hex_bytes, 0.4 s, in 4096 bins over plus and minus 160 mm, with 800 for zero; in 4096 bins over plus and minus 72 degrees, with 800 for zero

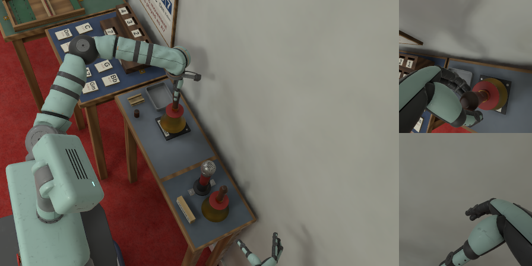R 283 1045 306, -15 31 94, 98 -6 17, 81, tips 13 -10 103, 18 89 104, 3 90 105. L 63 1209 874, -4 89 -46, -7 -46 -89, 37, tips 12 -15 104, 18 -64 105, 3 -64 105. Base. Camera 1416, 11 85 51, 99 -12 0

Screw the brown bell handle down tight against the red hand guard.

8008008008008008000008008008008008008008008008007EE80C8048079F54288B6800800800800800800800800800800800800
